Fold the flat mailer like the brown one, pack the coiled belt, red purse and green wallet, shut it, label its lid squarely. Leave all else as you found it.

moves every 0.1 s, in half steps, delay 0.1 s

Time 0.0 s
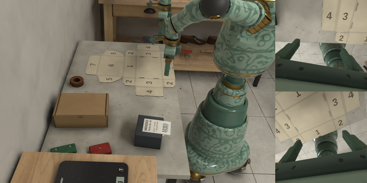C539 R537676600499600500522500598110e574603659 L540683521499600500521500598110e562583468

hold
B501499501
B505497505
B509495510
R498500502 L498500502 B514492514
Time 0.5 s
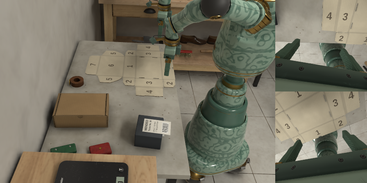C539 R535676599499600500520500598110e571603660 L539683521499600500520500598110e562583468

B518490517
B520489520
B522487523
B524486525
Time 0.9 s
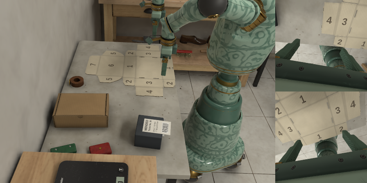C539 R525676599499600500514500599110e557603662 L534683521499600500514500599110e560583470

B525487525
B524487524
B522487522
B520489520
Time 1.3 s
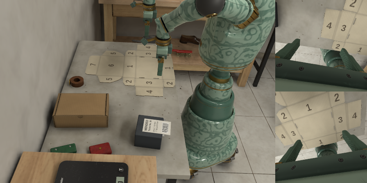C539 R514676598499600500507500600110e542603663 L528684521499600500506500600110e559583472

B517491517
B513492514
B509495509
B504498504
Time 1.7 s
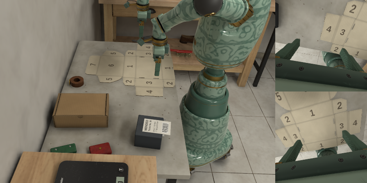C539 R507676597499600500502500600110e532603663 L525684521499600500502500600110e558583473

hold
hold
hold
hold
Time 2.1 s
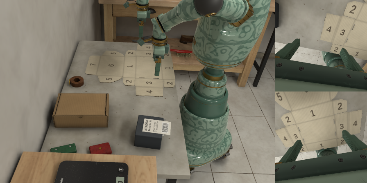C539 R508676597499600500502500600110e532603663 L526683521499600500502500600110e558583473

hold
E488502
E462507
E435512
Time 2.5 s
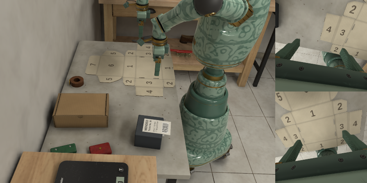C539 R507676597499600500502500600110e532603663 L526683521499600500502500600110e558583473

E421514
E430513
E455508
hold
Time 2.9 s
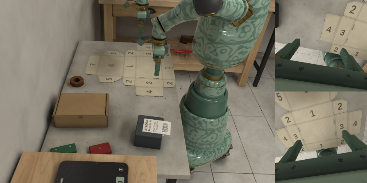C539 R507676597499600500502500600110e532603663 L526683521499600500502500600110e558583473

hold
hold
hold
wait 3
R504500498498500500500
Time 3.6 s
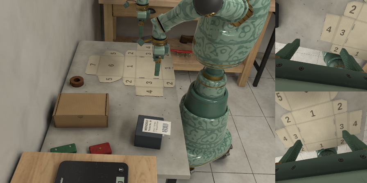C539 R507676597499600500502500600110e532603663 L526683521499600500502500600110e558583473

R508498492494502496500
R512498484490506494500e500502502
R517498478486510492500e500500502
R523496469482512488500e502502510
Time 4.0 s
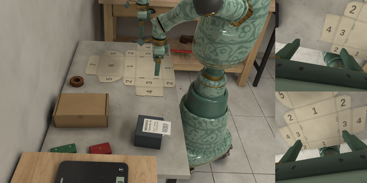C539 R510676594503600493507507600110e532604664 L525683521499600500502500600110e558583473

R527492461476514485500e502506512
R531488455472518481500e502506512
R535480449467524477500e502508514
R535472443463528475500e502510516
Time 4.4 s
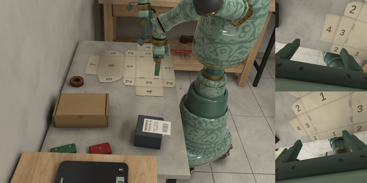C539 R516673584514595471523525594110e533605666 L526684521499600500502500600110e558583473

R532462437461532471500e505508520
R528450435459538465500e505510520
R520438435457542459500e505514520
R510428438455548455500e507514524
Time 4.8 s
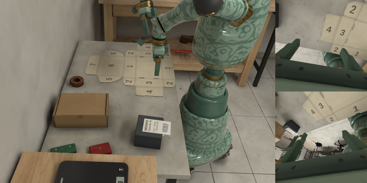C539 R522663570524576439556541572110e533607670 L526684521499600500502500600110e558583473

R497418442455554451500e509514528
R481412450457556445500e509516528
R465408463454560439500e509516526
R447410477456564435500e511516530
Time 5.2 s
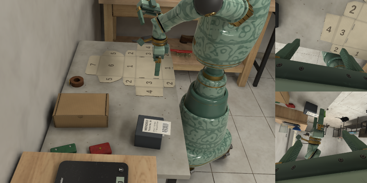C539 R518644558514541410593526527110e535609675 L526683521499600500502500600110e558583473

R430418494458566429500e511518528
R416432510460568425500
R407452530464570423500
R403472548466570419500
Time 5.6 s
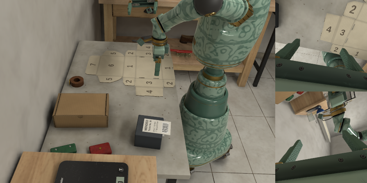C539 R501629560479514403593472476110e537612681 L526683521499600500502500600110e558583473

R406494564468570417500e515520530
R414520576472570417500e515522528
R430544584476568419500
R448562591480568418500
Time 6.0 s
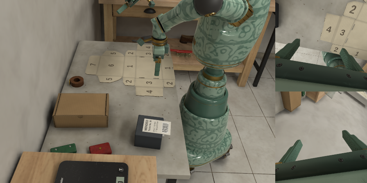C539 R482633577441520421536420453110e541616687 L525683521499600500502500600110e558583473

R470574595484564422500e515510522
R492582596490562424500e517512526
R514586592494558426500e514510520
R532586587498554428500e514508520
